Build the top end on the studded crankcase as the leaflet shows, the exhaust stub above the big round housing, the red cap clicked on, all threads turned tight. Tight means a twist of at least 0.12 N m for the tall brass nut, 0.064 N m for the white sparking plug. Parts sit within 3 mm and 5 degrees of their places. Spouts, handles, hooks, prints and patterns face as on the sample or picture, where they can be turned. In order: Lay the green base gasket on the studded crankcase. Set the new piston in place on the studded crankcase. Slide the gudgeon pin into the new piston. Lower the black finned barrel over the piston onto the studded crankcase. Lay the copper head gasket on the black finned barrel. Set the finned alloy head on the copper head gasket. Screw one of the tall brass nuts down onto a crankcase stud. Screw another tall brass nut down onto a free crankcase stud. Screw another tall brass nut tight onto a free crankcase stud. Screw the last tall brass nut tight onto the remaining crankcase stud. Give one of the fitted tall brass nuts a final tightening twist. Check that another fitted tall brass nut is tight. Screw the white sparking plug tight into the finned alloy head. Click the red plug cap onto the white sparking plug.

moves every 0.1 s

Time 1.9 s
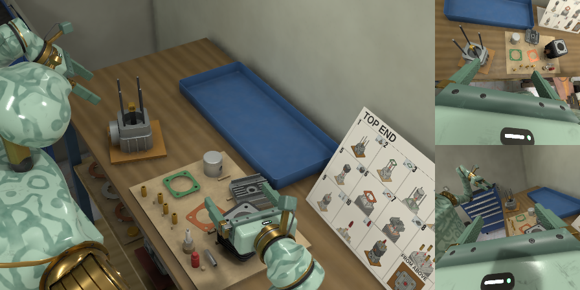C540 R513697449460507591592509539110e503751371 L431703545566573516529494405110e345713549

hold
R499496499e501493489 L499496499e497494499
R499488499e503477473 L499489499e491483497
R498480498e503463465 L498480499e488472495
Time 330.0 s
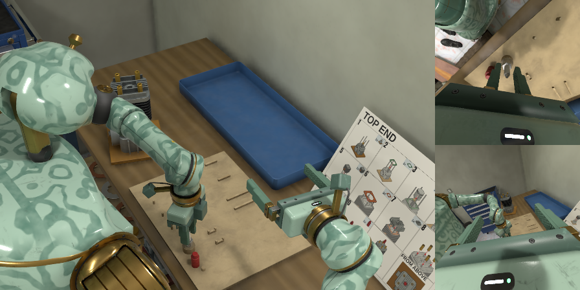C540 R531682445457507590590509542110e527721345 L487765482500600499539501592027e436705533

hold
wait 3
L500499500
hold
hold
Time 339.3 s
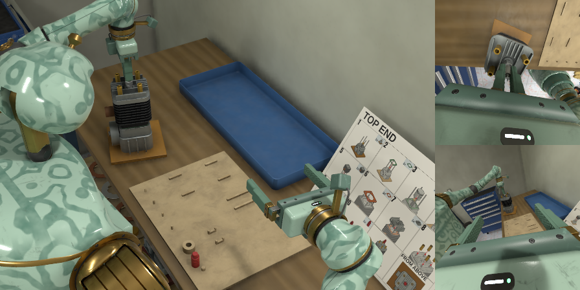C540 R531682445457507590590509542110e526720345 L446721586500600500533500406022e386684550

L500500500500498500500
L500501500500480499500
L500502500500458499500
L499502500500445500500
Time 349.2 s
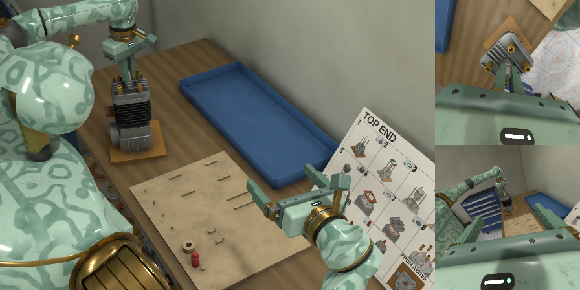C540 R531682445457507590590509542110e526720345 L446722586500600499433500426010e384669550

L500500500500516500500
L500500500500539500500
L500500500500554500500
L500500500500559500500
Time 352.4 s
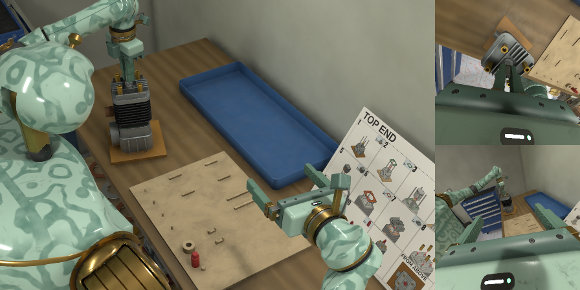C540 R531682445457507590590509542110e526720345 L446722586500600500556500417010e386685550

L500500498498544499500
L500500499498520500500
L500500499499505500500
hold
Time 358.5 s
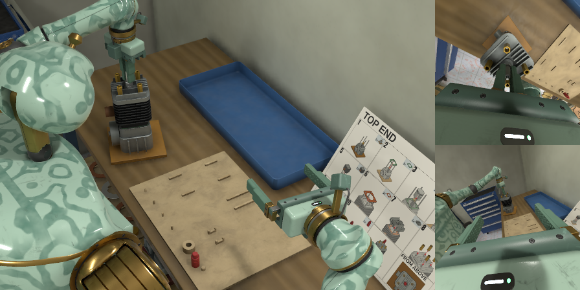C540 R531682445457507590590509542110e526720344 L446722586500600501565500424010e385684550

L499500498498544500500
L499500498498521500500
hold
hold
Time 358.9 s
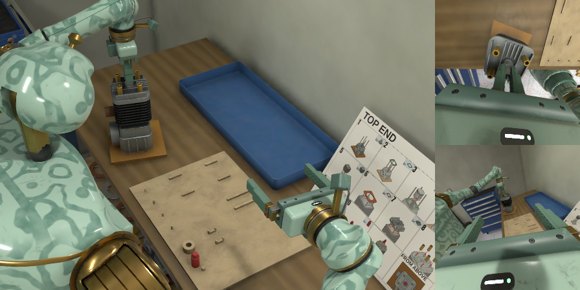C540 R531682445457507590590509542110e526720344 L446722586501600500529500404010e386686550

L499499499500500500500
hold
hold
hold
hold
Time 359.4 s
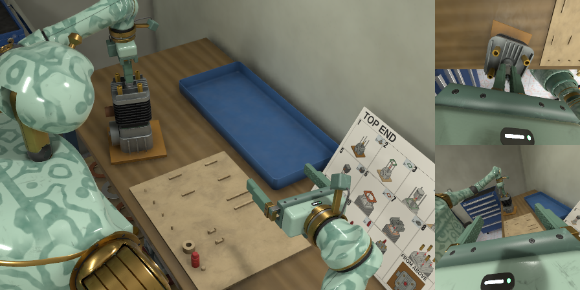C540 R531682445457507590590509542110e526720345 L446722586501600501529500404010e386686550

L499499499500499500512
hold
hold
hold
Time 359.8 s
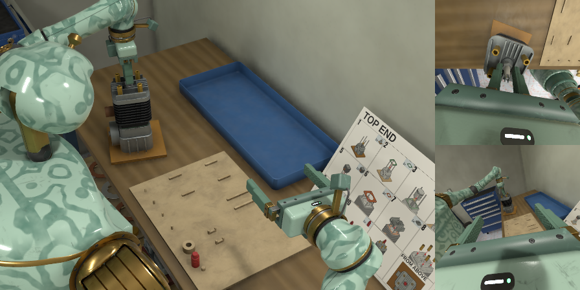C540 R531682445457507590590509542110e526720345 L446722586501600501529500404022e386686550

L500500500498488500500
L499500500498465500500
L499500499499448501500
L499500499499442501500
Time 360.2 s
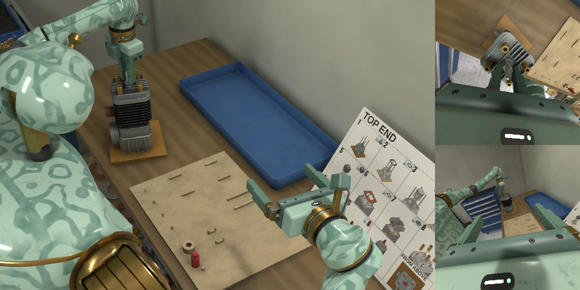C540 R531682445457507590590509542110e526720344 L446723586500600499575499433022e385684550

L500500500500441500500
L500499500500441501500
L500499500500441501500
L500499500500441501500
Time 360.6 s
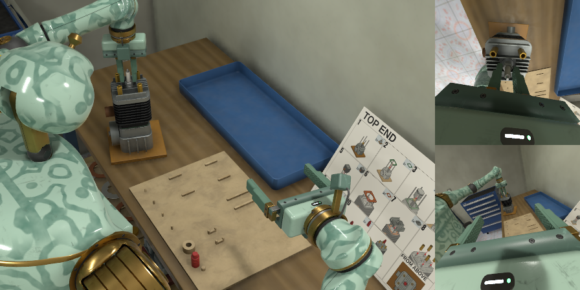C540 R531682445457507590590509542110e526720345 L446723586501600498599500515022e385681550

L500500500500441500500
L500500500500441500500
L499499500500441501500
L499499499500441501500
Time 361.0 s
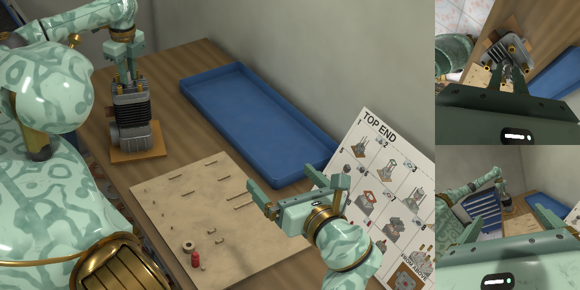C540 R531682445457507590590509542110e526720345 L446723586501600499553501585022e384678550

L500499499500441501500
L500499500500441501500
L500500500500441501500
L500500500500440500500
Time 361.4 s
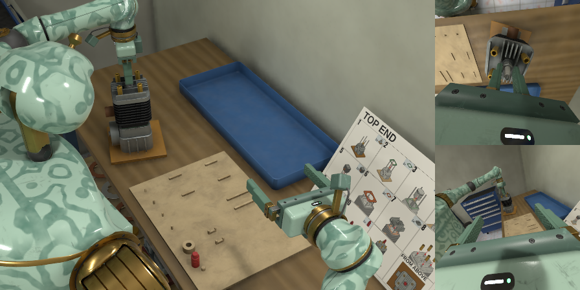C540 R531682445457507590590509542110e526720345 L446723586500600499469501595022e384676550

L500499500500441500500
L499499499500441500500
L499499499500441501500
L500500500500440501500
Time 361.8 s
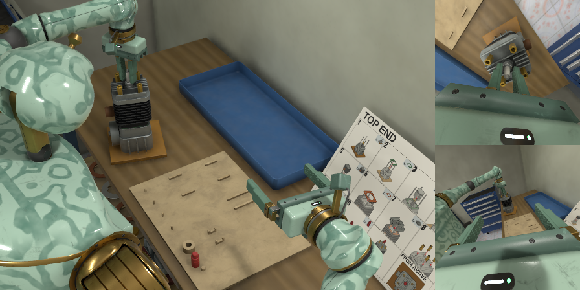C540 R531682445457507590590509542110e526720345 L446723586500600499407500536022e383673550

L500500500500441501500e502490500
L500499500500442500500
L499498500500441500500
L499500499500441500500
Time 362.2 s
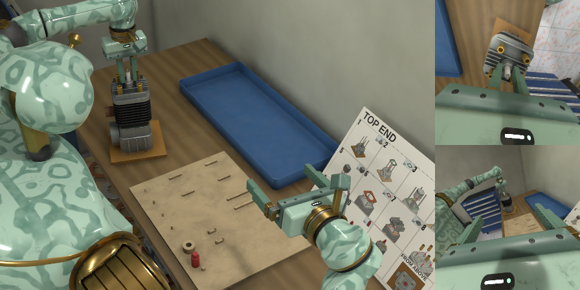C540 R531682445457507590590509542110e526720344 L446723586500600499412499452022e384670550

L500500499500452501485
L500500500500475500500
L500499500
hold
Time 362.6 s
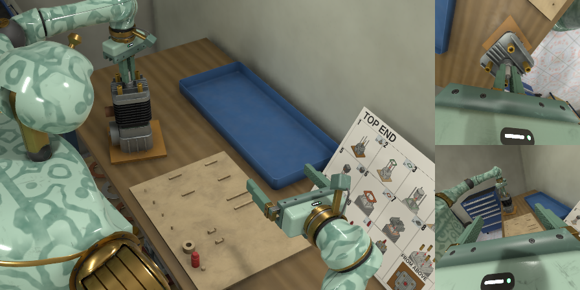C540 R531682445457507590590509542110e526720344 L446723586500600499433499426010e384669550

L499499500500512500500
L499499500500534500500
L500499500500552500500
L500499500500558500500
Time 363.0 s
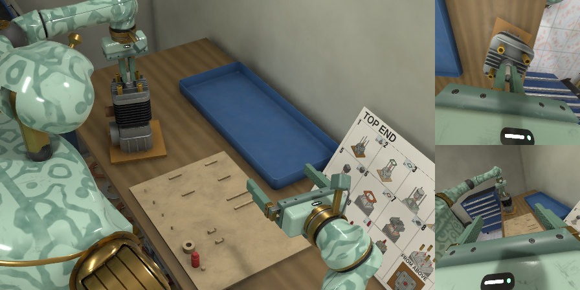C540 R531682445457507590590509542110e526720344 L446723586500600499404500472010e384671550

L500499499500558499500
L500499499500559499500
L500499499500559499500
L500499499499559499500
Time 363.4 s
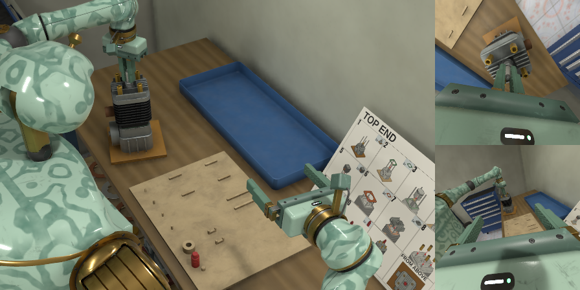C540 R531682445457507590590509542110e526720344 L446723586500600499417500555010e384673550

L500499499499552499500
L500499499500536499500
L499499499499525499500e499499500
L499499499499520499500
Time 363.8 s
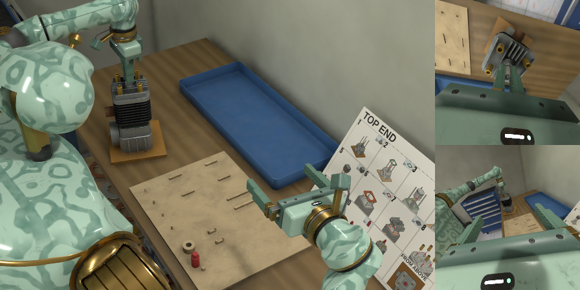C540 R531682445457507590590509542110e526720345 L446723586500600500455500589010e384675550

L499499499499519499500
L499499499499519499500
L500499499499527499500
L500499499499542499500
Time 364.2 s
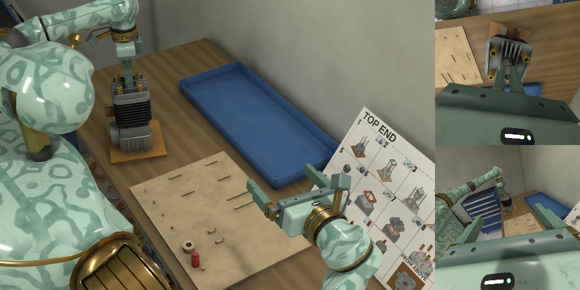C540 R531682445457507590590509542110e526720345 L446723586500600500491500600010e384675550

L499499499499553498500
L499499499499558498500
L499499499498552498500
L499499499498537498500
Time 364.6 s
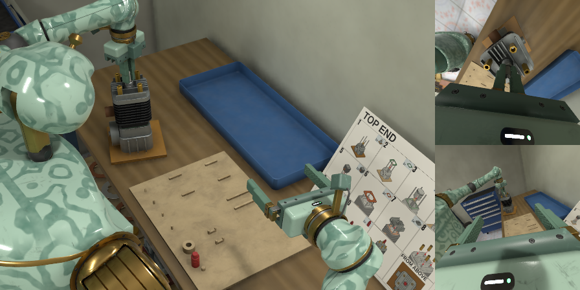C540 R531682445457507590590509542110e526720345 L446723586500600500563500578010e384678550

L499499499498524499500
L499499499498520499500
L499499499498519499500
L499499499498519499500
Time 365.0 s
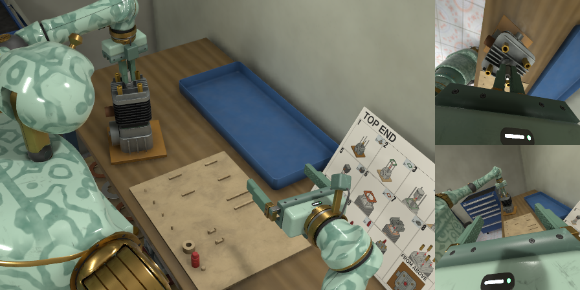C540 R531682445457507590590509542110e526720345 L446723586500600500583500556010e384679550

L499499499498527499500
L499499499498542499500
L499499499498554499500
L499500499498558499500e502504500
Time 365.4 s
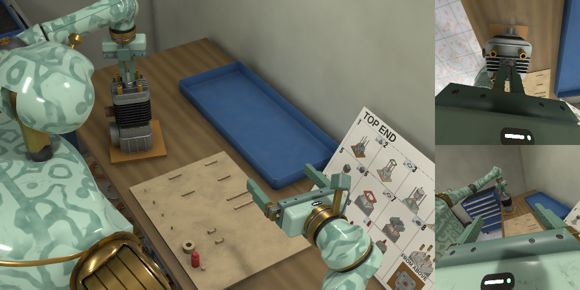C540 R531682445457507590590509542110e526720345 L446723586500600500600500494010e384682550

L499500499498559499500
L499500499498559499500
L499500499498559500500
L499500499498559500500
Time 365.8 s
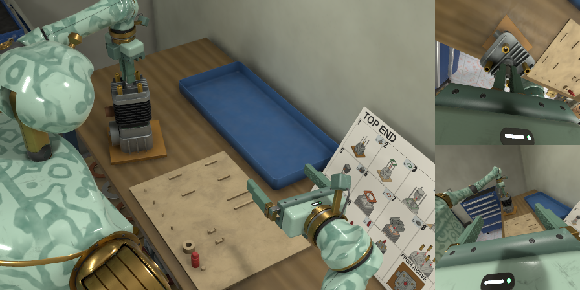C540 R531682445457507590590509542110e526720344 L446723586500600500561500420011e385684550

L499500499498549500500
L500499500501483499500
hold
hold
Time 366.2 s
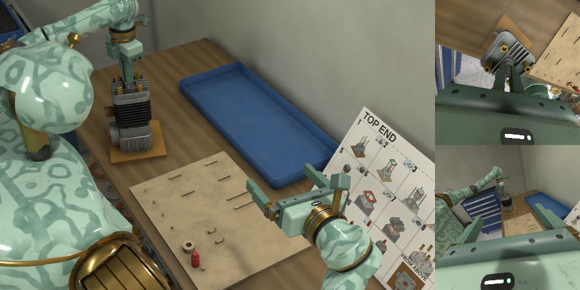C540 R531682445457507590590509542110e526720345 L446723586500600499564500423010e386684550

hold
hold
L501499501501510498500
L501500502502519498500
L502500502502523498500
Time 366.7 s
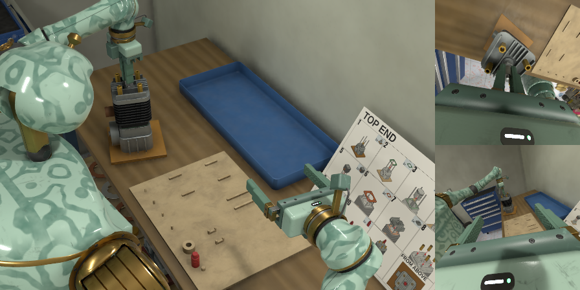C540 R531682445457507590590509542110e526720344 L446723586500600500553500415010e386685550

L502500501502525498500
L502500501501525498500
L502500501501523498500
L501500501501516498500
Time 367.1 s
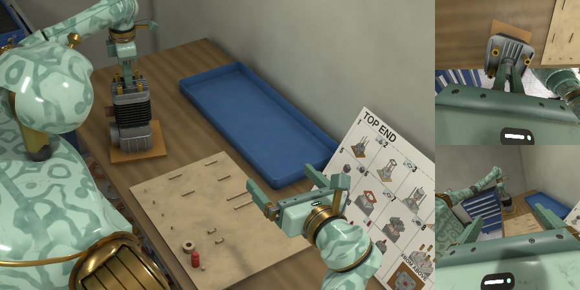C540 R531682445457507590590509542110e526720344 L446723586500600501523500403011e386686550

hold
hold
L500500500500500500500
hold
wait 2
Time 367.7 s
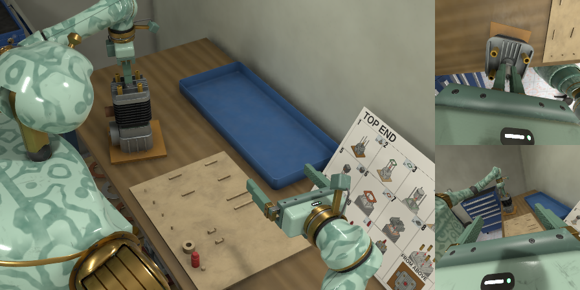C540 R531682445457507590590509542110e526720344 L446723586501600501518500402010e386687549

L500500500500500500514
hold
hold
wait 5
L499499500500502500500
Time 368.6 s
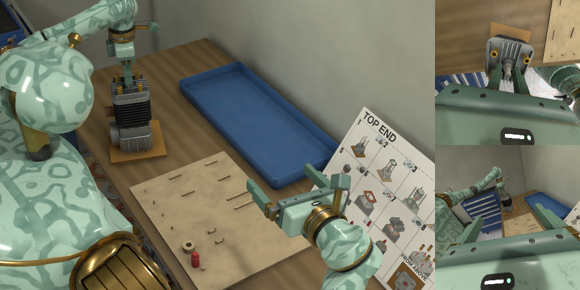C540 R531682445457507590590509542110e526720344 L446723586501600501518500402024e386687549

hold
hold
L500484499501500498500
L503468498501501497500
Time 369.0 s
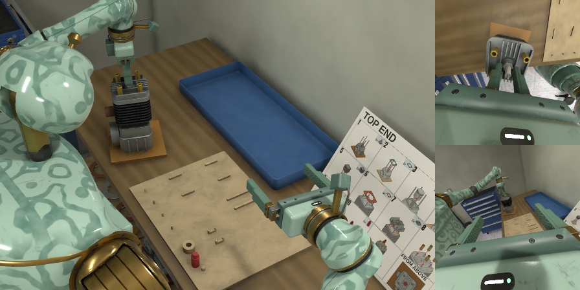C540 R531682445457507590590509542110e526720344 L446723586501600501517500401024e385686550

L509465491501501496500
L518473482500501496500
L528484471500501495500
L535495461501502493500
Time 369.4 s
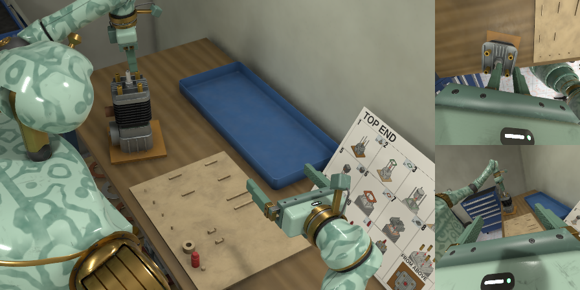C540 R531682445457507590590509542110e526720344 L453709579508600502515501401024e387681550

L537503455501502492500
L534507454501503491500
L531511453501503490500
L529514452501503490511
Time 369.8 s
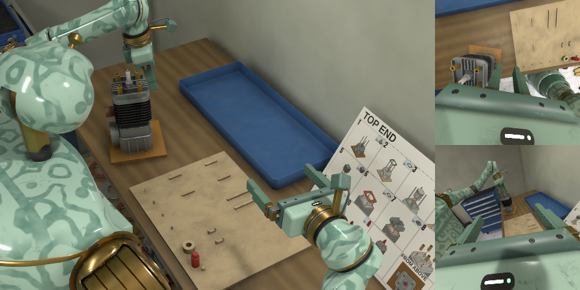C540 R531682445457507590590509542110e526720345 L467712559521598503511501401024e389686550

L527516451500503490500
L525518451500503490500
L522520451500502490500
L520522451500502490500
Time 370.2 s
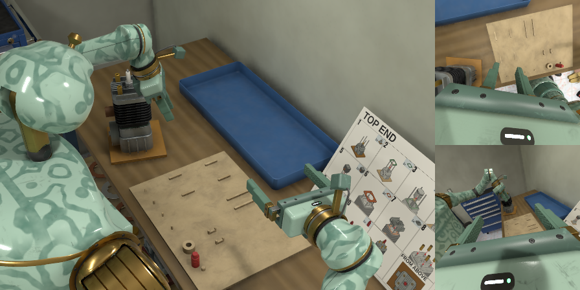C540 R531682445457507590590509542110e526720344 L477719538535594503508500400035e392693549

L519523451501503489500
L517524451501503490500
L515526451500503490500
L514526452500503490500
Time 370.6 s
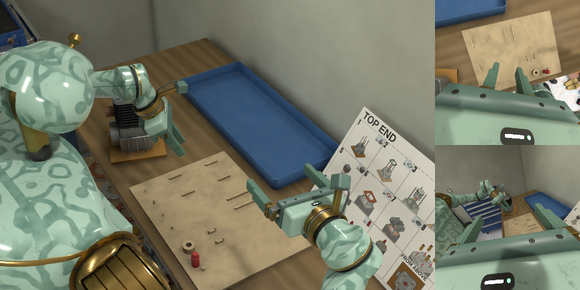C540 R531682445457507590590509542110e526720344 L484730517548588502504500400035e396705545

L512527451500503490500e510538482
L510527452500503490500e508540478
L509529453500502490500e505540474
L508529453500502490500e502539471
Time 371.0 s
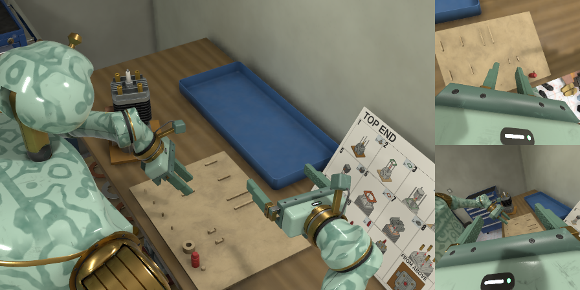C540 R531682445457507590590509542110e526720344 L489742497560580499500499400035e400721536

L506530453500503490500e498538469
L504530454500503490500
L503531454500503490500
L503529457500502490500
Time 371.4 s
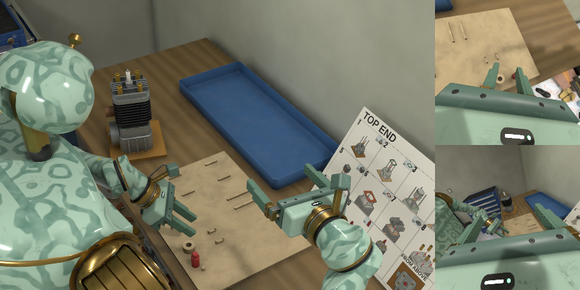C540 R531682445457507590590509542110e526720345 L491755477571570496496499400035e398736523

L501518474
L500507491500501498500
hold
hold
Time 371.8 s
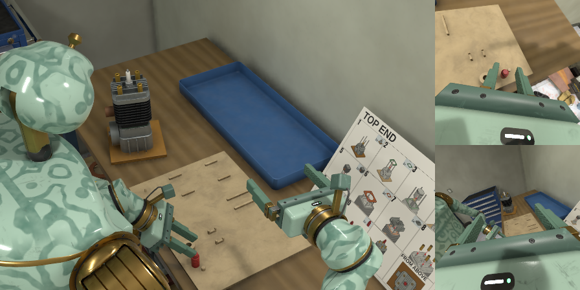C540 R531682445457507590590509542110e526720344 L491759470575566495495498400035e397740518

hold
L499500500
L502505500
L506514500
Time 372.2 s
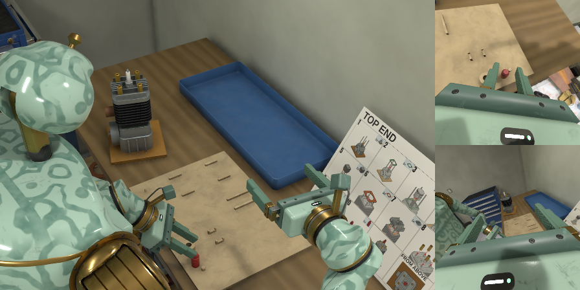C540 R531682445457507590590509542110e526720344 L492761470575566495495498400035e397740518

L506520500
L503521500
L500519500
L500515500
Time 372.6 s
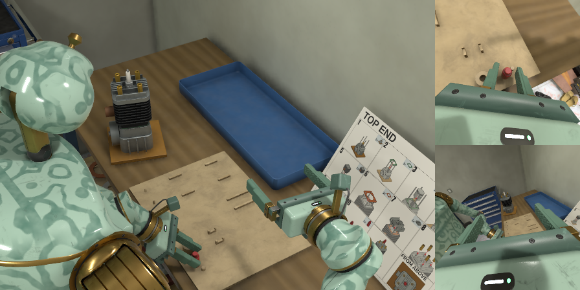C540 R531682445457507590590509542110e526720344 L493770470575566495495498400035e396740517

L500509500
hold
L499501500
L499500500500500500474
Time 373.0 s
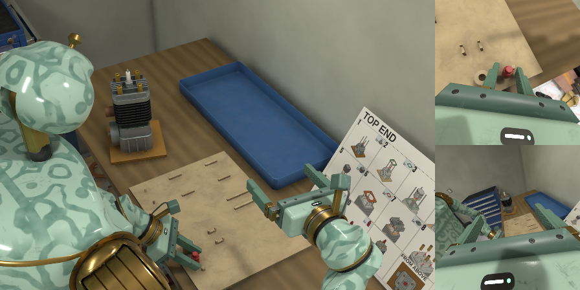C540 R531682445457507590590509542110e526720344 L493771470575566495495498400035e395741517

hold
hold
hold
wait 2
L500487503500497500500
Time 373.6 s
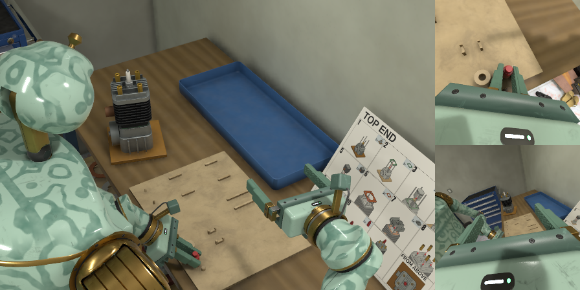C540 R531682445457507590590509542110e526720344 L493771470575566495495498400018e395741517

L500474508500494500500
L499466522500491500500
L498464537501490500500e497493510
L497464544501489500500
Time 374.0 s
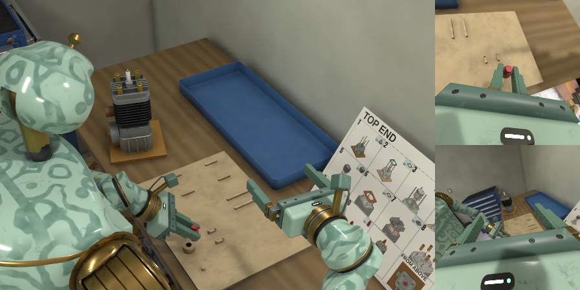C540 R531682445457507590590509542110e526720344 L493757481575566505508499400018e396739519

L496464546500488500500
L494464546500487500500
L493464546500487500500
L492466546500486500500
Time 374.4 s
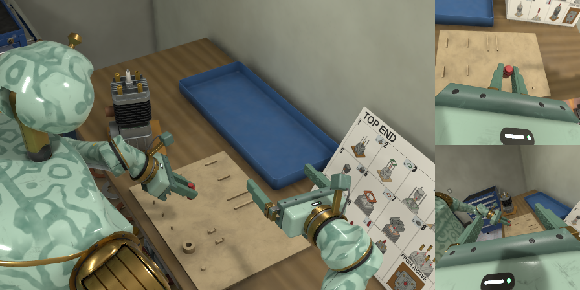C540 R531682445457507590590509542110e526720344 L491741501572566518526498403018e395733526

L490466548500486500500
L488467548501486500500
L487468547501486500500
L485469547500486500500
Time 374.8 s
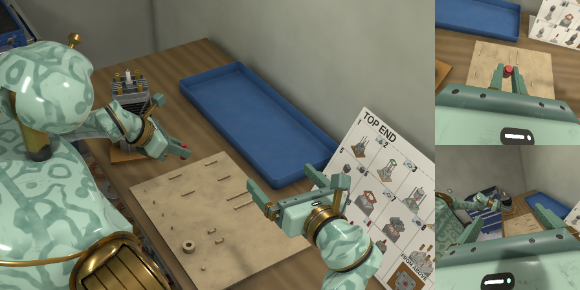C540 R531682445457507590590509542110e526720344 L486728521567566533545499411018e393725534

L483470548500486500500e489478515
L481472548500486500500e487479513
L480473548501486500500
L478474548501486500500
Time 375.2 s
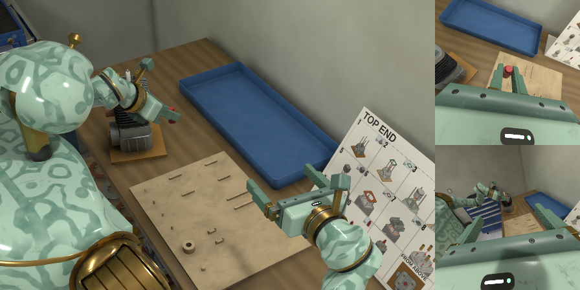C540 R531682445457507590590509542110e526720344 L478716542559566546562499422018e388715540

L476475548500486500500
L474478547500486500500
L472480547500486500500e478481504
L468483547500486500500e476483501
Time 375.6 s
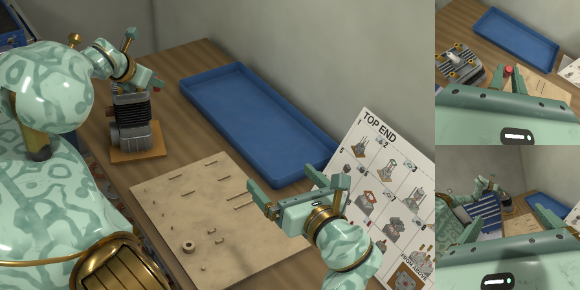C540 R531682445457507590590509542110e526720344 L467707562549567556577498436018e379704544

L466487546501486500500
L463491545501486500500
L461496542500487500500
L464503536500488500500
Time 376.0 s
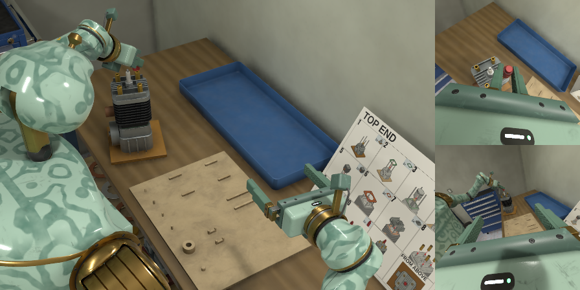C540 R531682445457507590590509542110e526720344 L452704581537567565588498452018e367696543

L469509528501490500500e477488492
L482507515501494500500e487493495
hold
L500499500
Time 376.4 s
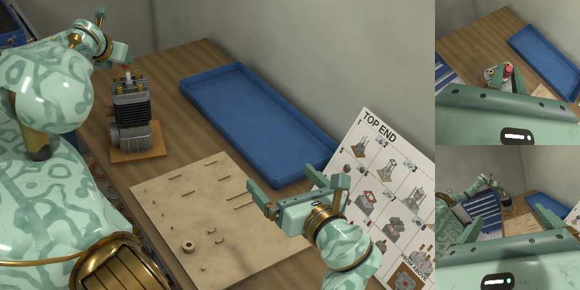C540 R531682445457507590590509542110e526720344 L446707587532566568591499459018e360692541

L500500499
hold
hold
hold
L502501500
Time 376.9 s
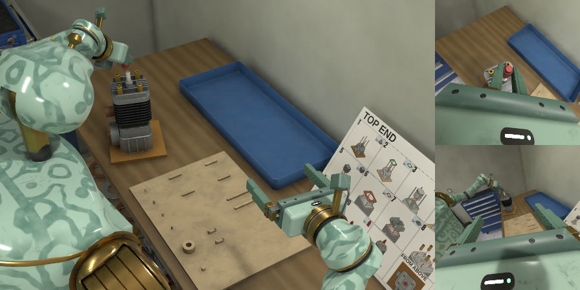C540 R531682445457507590590509542110e526720344 L446707587532566568591499458018e360692541

L503503501499501501500
L502504501
L500505500
L499505500
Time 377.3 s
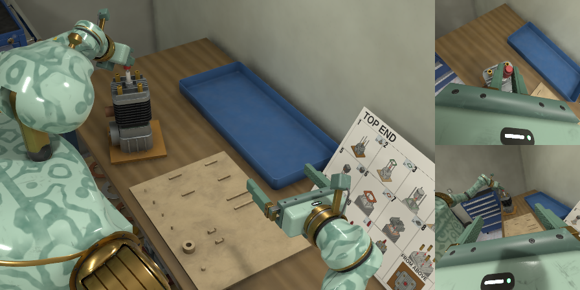C540 R531682445457507590590509542110e526720344 L447709587532567567591499458018e361693541

L499505500
L500505500
L500505500
L500506499
